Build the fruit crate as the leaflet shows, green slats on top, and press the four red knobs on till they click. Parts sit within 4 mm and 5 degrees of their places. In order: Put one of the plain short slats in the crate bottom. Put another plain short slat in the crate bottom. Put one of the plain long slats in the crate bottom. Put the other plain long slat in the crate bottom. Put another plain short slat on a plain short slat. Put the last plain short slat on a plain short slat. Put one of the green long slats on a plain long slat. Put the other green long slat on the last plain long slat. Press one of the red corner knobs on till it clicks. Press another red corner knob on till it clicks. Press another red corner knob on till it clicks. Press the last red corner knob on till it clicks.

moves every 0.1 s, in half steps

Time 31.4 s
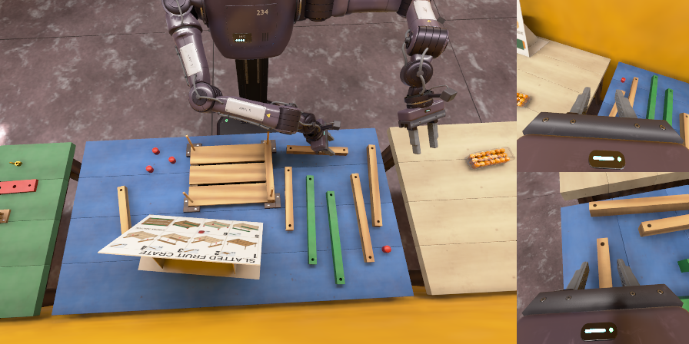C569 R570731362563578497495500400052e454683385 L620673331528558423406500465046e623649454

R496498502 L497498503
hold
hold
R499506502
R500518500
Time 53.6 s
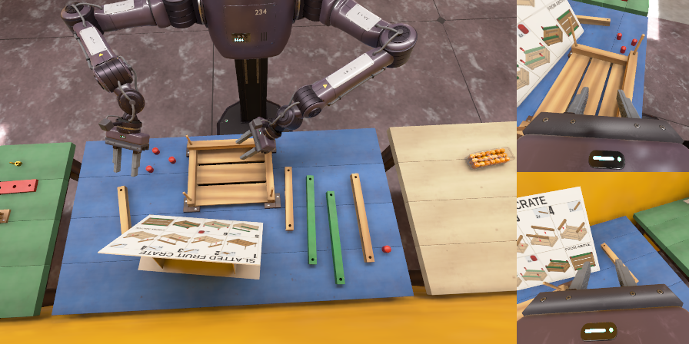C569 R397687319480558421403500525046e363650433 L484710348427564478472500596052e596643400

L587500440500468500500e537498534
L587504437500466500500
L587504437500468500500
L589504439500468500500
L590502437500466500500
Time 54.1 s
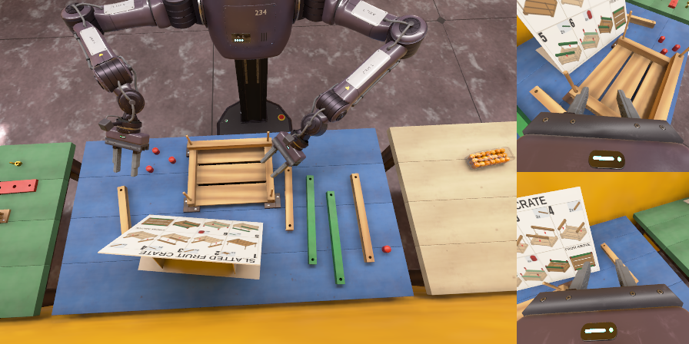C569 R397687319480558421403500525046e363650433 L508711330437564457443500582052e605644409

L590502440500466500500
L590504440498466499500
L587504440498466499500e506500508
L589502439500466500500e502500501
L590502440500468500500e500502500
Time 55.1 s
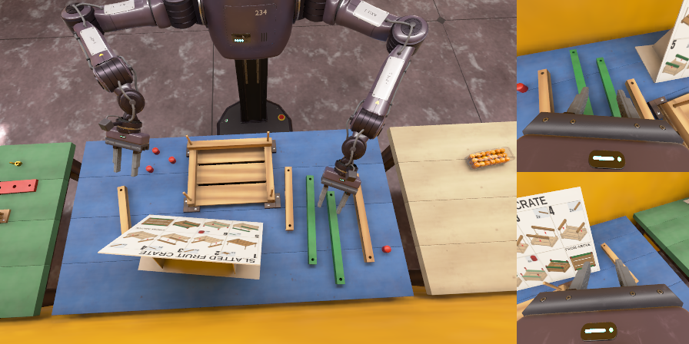C569 R397687319480558421403500525046e363650433 L558713295476564427405500532052e608647412

L594510451500468500500
L597514459500468500500e486504483
L598520468498470499500
L597528475498472499500
L585542480500476500500
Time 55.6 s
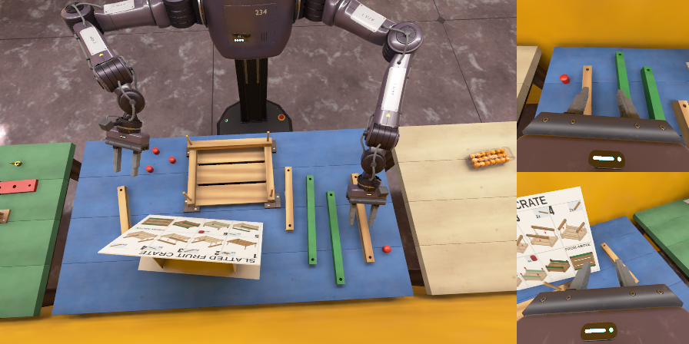C569 R397687320479558421403500525046e363650433 L583719286495564424400500506052e605650409

L568550482500480500500
L540548487498488499500
L512538492498496499500
L501520498
L499506502
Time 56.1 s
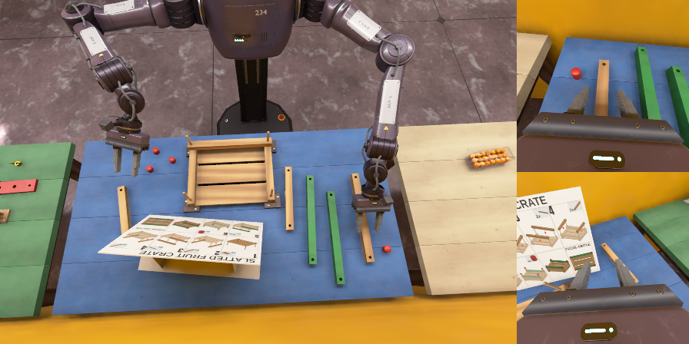C569 R397687319480558421403500525046e363650433 L592730282503564423400500497052e602656405

L502500501
hold
hold
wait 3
L497496503
hold
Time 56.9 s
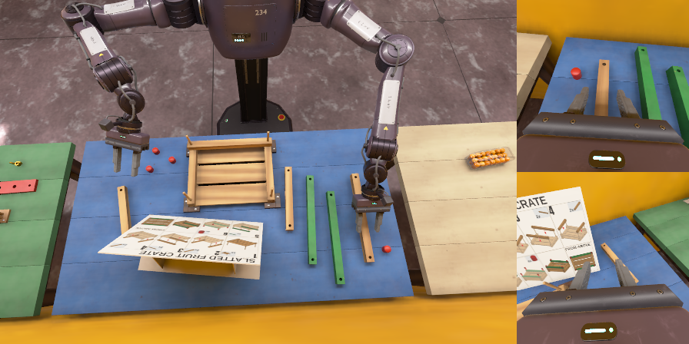C569 R397687320479558421403500525046e363650433 L592730282503564423400500497052e601656405

L499498504
hold
hold
L502510501
L503520500500498500500
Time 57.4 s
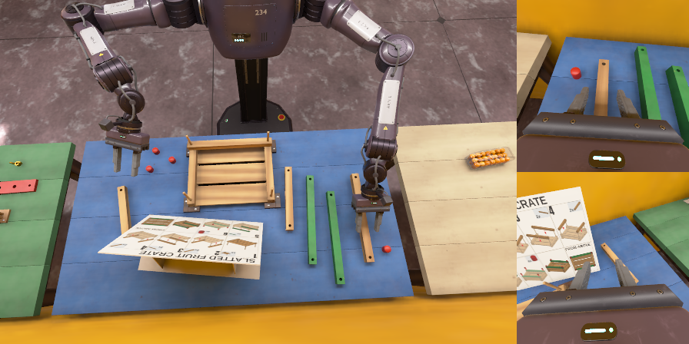C569 R397687320479558421403500525046e363650433 L592731282503564423400500497052e601656404

L501524498
L500522497
L501522498
L500518500
L500508500
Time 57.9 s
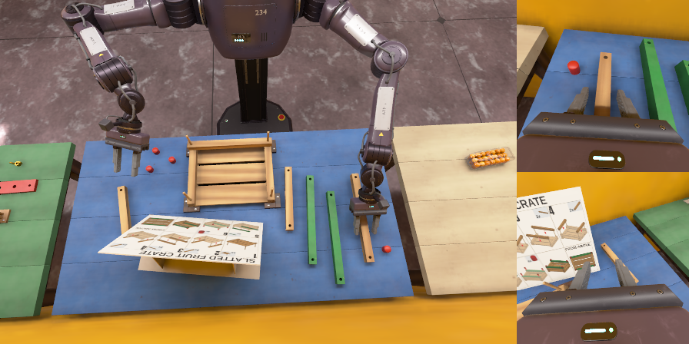C569 R397687319480558421403500525046e363650433 L592738281503564423400500496052e599660402

hold
L500498503
L500498503500500500460
L500498503500500500460
L500498503500500500460
hold
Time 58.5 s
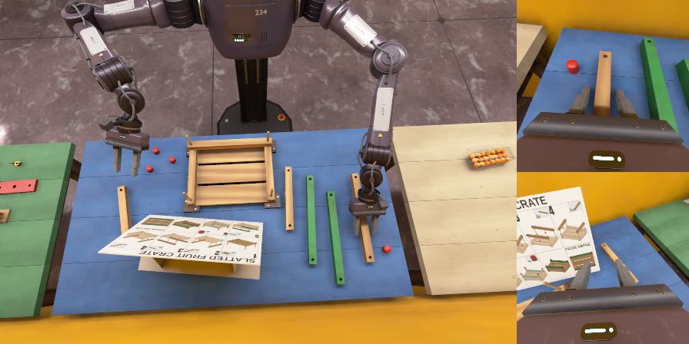C569 R397687320479558421403500525046e363650433 L592738281503564424400500496041e598660402

L500498503499500502460
hold
L500498503500500500500
hold
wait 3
L500478503
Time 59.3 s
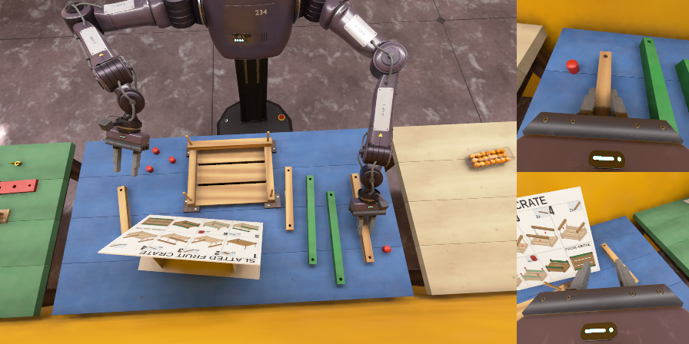C569 R397687320479558421403500525046e363650433 L592738281503564423400500496025e598660402

L493454505500502500500
L468438510500512500500
L443432515500524500500
L424432519500532500500e512462508
L415436523500534500500e506466505
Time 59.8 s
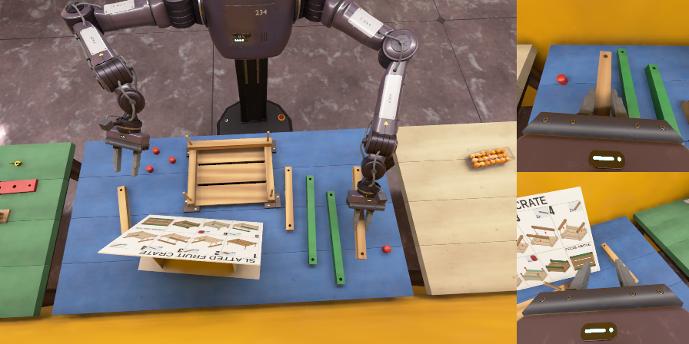C569 R397687320479558421403500525046e363650433 L581723283491564424401500512025e603652406

L413440523502534501500e500470500
L413440523502536501500
L408444522500536500500
L407450523500536500500
L401454524500536500500
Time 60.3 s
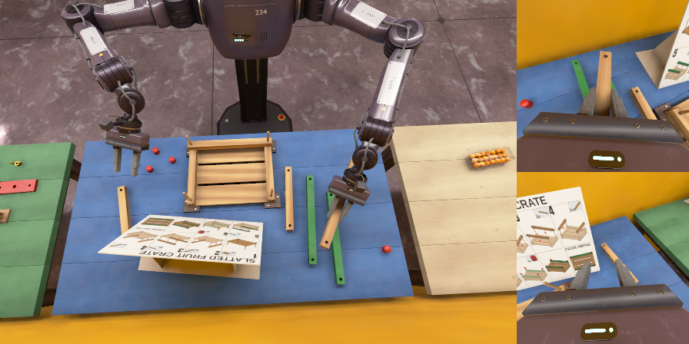C569 R397687320479558421403500525046e363650433 L556708289466564431410500544025e603644407

L401460524500536500500
L400468523500534500500
L397472523502534501500
L396480524502534501500e460488466
L397484523499534502500e457488467
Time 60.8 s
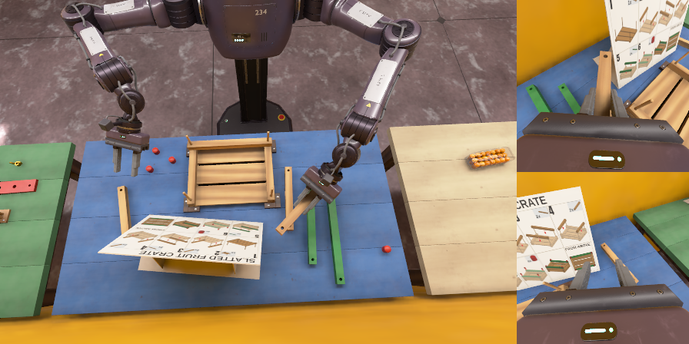C569 R397687319479558421403500525046e363650433 L527700295445565447430499571025e597640401

L398488521499532502500
L398490521500532500500
L397494520500532500500
L396496517500532500500
L398498518500530500500
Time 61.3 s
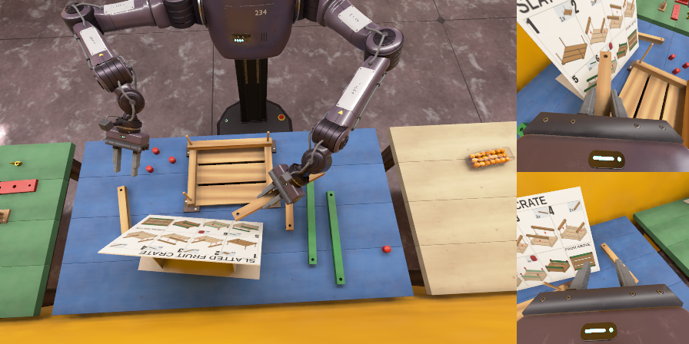C569 R397687319479558421403500525046e363650433 L498698299431564466455500589025e582639391

L399498517500530500500
L398500516500530500500
L399504514499530502500
L405506514499530502500
L414504511500526500500
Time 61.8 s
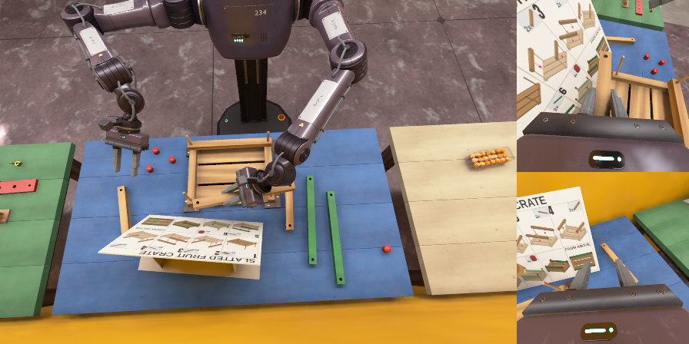C569 R397687319479558421403500525046e363650433 L469699303424564488484499599025e558642383

L438502508498518499500
L464500506498512499500
L483498504499506502500
L492498506
L498498506500502500500
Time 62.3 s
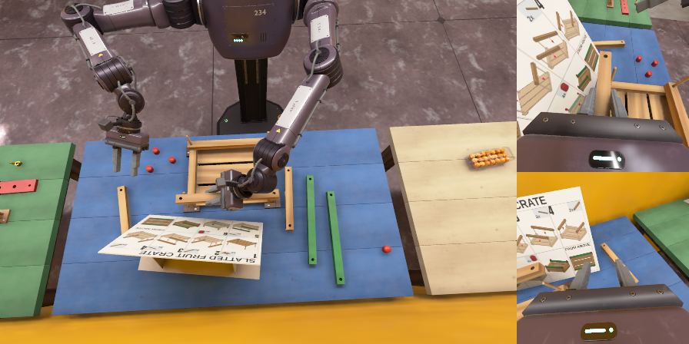C569 R397687320480558421403500525046e363650433 L458700304423564495494500600025e544644382

L499498504
hold
hold
hold
hold
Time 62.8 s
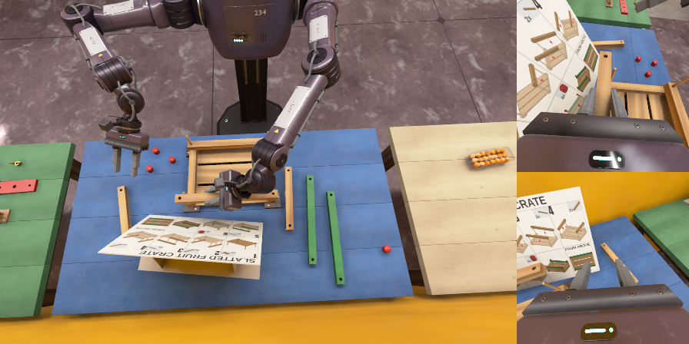C569 R397687319480558421403500525046e363650433 L458700304423564496495500600025e543644382

hold
hold
L505498507
hold
hold
hold
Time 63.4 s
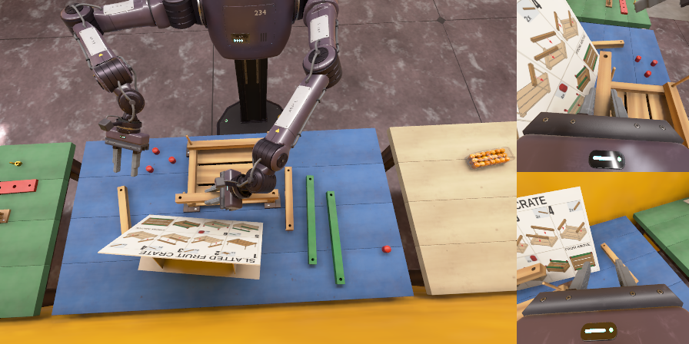C569 R397687320480558421403500525046e363650433 L458700304423564496495500600025e544644382

L504500514
L502502525
L504502529
L503502531
L502504525
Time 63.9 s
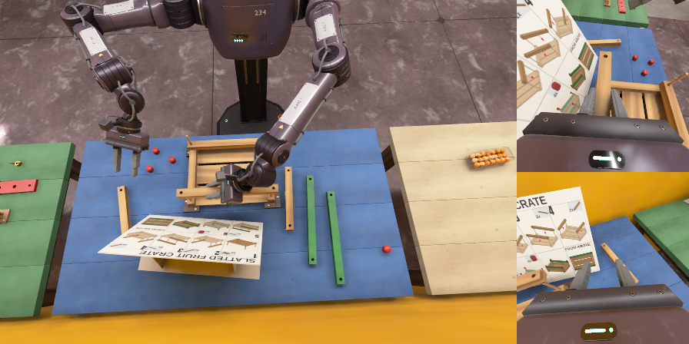C569 R397687320480558421403500525046e363650433 L458701309423564496495500600025e550643383

L501506517
L502508510
L502510504
L502514504
L505516504
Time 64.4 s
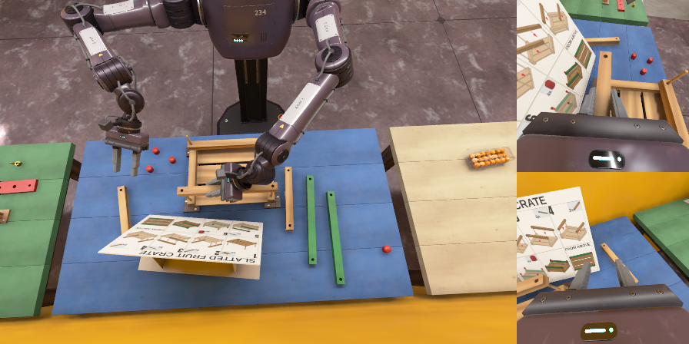C569 R397687320480558421403500525046e363650433 L458704311424564496495500600025e552644382

L505510504
hold
hold
L505514504
L505534504
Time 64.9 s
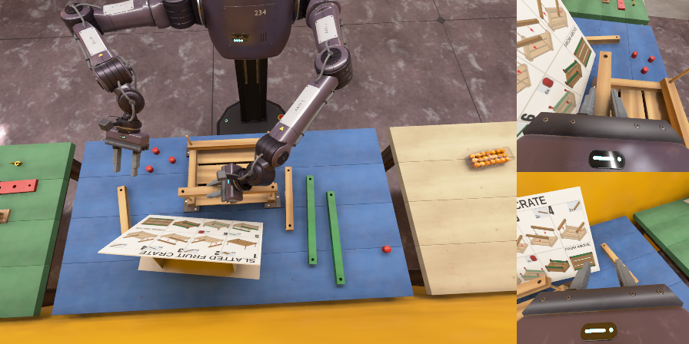C569 R397687320480558421403500525046e363650433 L458707311423564496495500600025e551645382

L505552504
L505562504
L503560505
L503552505
L503538505
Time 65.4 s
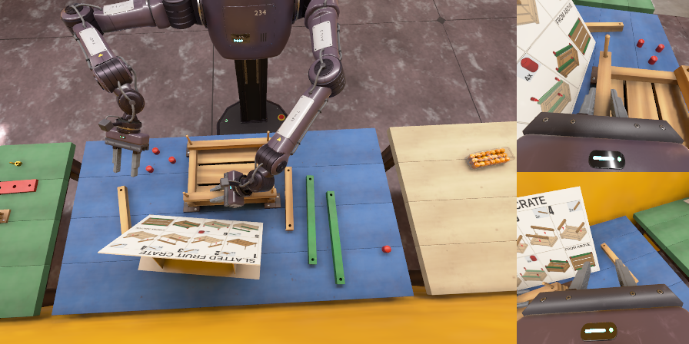C569 R397687319480558421403500525046e363650433 L458722311423564496495500600025e549654382

L505526504500500500521
L505512504
hold
hold
hold
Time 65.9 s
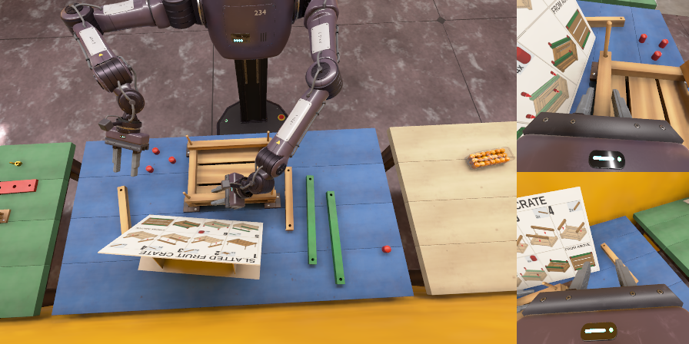C569 R397687320480558421403500525046e363650433 L458726311423564496495500600041e548656382

hold
hold
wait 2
L500498503
hold
hold
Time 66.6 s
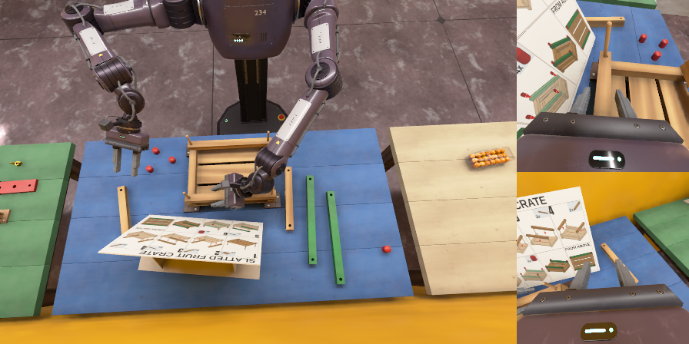C569 R397687320480558421403500525046e363650433 L458726311423564496495500600046e547656382

hold
L503476503500500500504
L509452502500496500500
L526436504500486500500
L544430503500474500500
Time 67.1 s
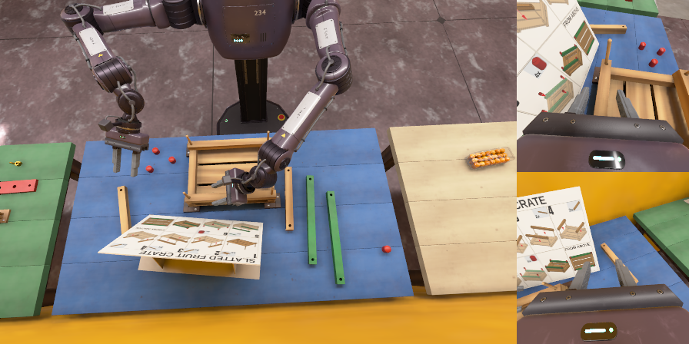C569 R397687319480558421403500525046e363650433 L461716311424564490487500599050e554651382

L555432500499468502500
L560440501499466502500
L561452496499464502500
L562464492499464502500
L564480486500464500500
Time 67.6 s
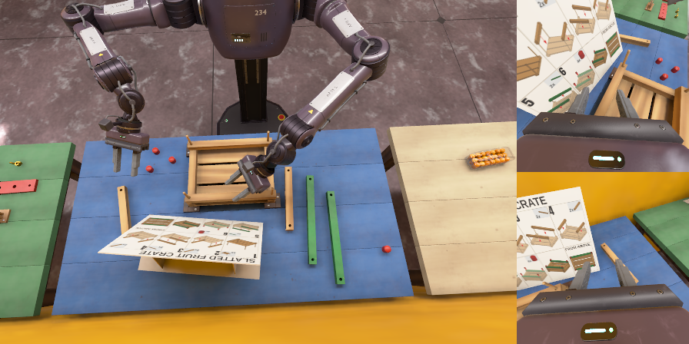C569 R397687320480558421403500525046e363650433 L478703309431563464454500589050e576642388

L568488482500464500500
L569496480499464502500
L571500478497464500500
L571504478499464502500
L571504478499464502500
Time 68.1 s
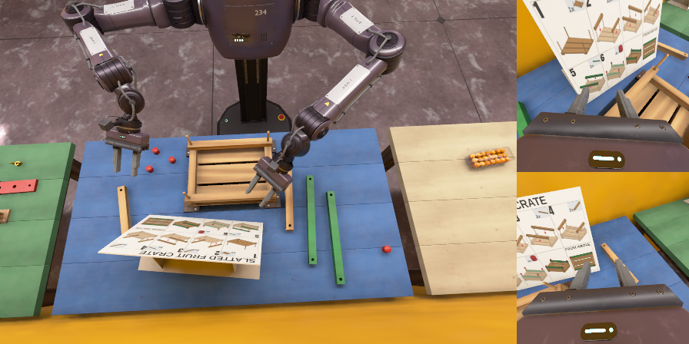C569 R397687320480558421403500525046e363650433 L497702302447562442426500568050e587643393

L569504480500464500500e517496511
L569502480500464500500
L571504481497464500500
L570512486497464500500
L563520493500464500500
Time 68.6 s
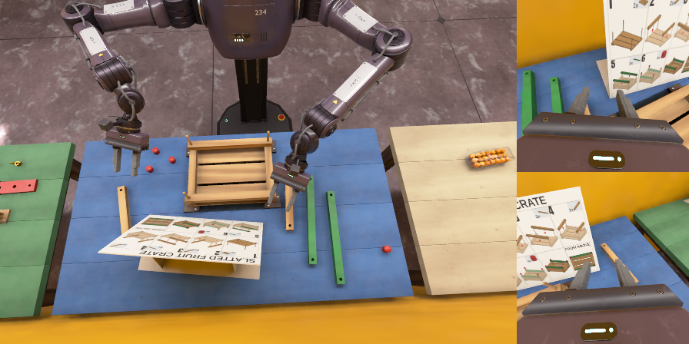C569 R397687320480558421403500525046e363650433 L516705297470561427408501539050e592643397

L556530502499464502500
L550544516499462502500
L543558526500464500500
L535570524498468499500
L527580518498474499500
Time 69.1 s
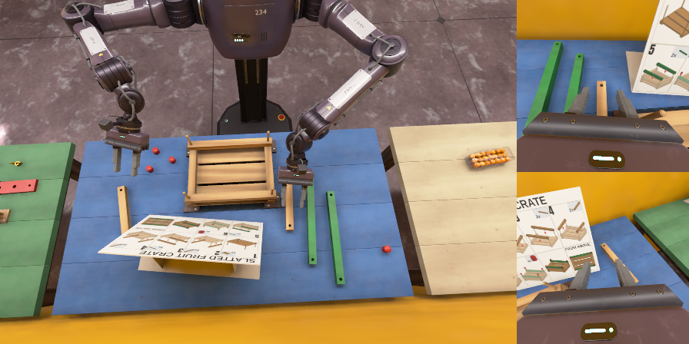C569 R397687320480558421403500525046e363650433 L527721301495561421400501507050e593650397

L516566509500484500500e483528486
L507544501e485516490
L503522500e492510494
L502508501e493506496
hold
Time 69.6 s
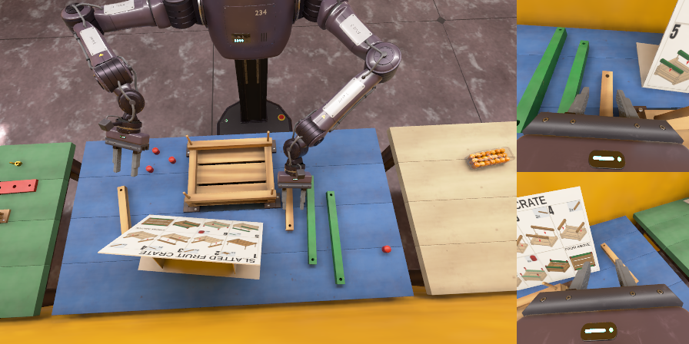C569 R397687320480558421403500525046e363650433 L529730301499561421400500502050e590655395

hold
hold
hold
L503512500499498502500
L501522498
L500526497
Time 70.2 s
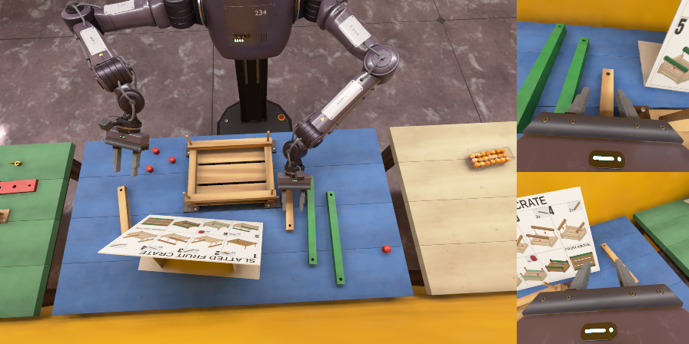C569 R397687320480558421403500525046e363650433 L529733301499560420400500501050e589656395

L501522496
L503522497
L501520498
L502512501
hold
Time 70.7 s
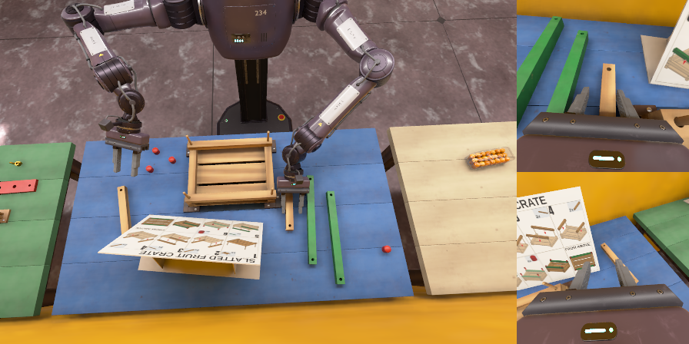C569 R397687319480558421403500525046e363650433 L529738300499560420400500501050e588659394

hold
L500498503499500502460
L502498501499500502460
L503498503500500500460
hold
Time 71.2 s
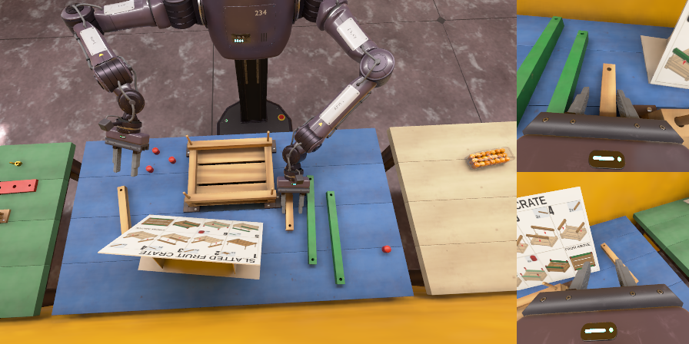C569 R397687320480558421403500525046e363650433 L529738300499560420400500501049e588659394

hold
L502498501500500500460
L502498501500500500472
hold
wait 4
L502480504
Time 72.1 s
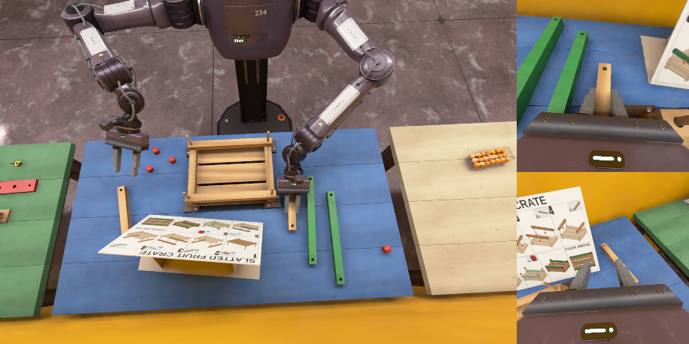C569 R397687320480558421403500525046e363650433 L529738300499560420400500501025e588659394

L499460507
L493440520
L485430537500498500500
L479428550500496500500e509474502
L475430557500496500500
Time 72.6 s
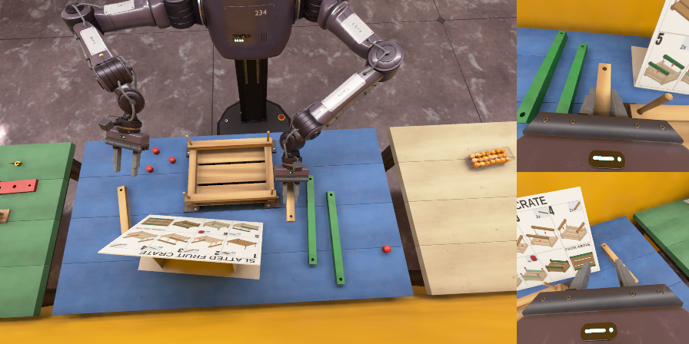C569 R397687320480558421403500525046e363650433 L525723307500560420400499500025e591653396

L474430559500496500500
L474432562501494498500
L474434559
L476440553500496500500
L483456538
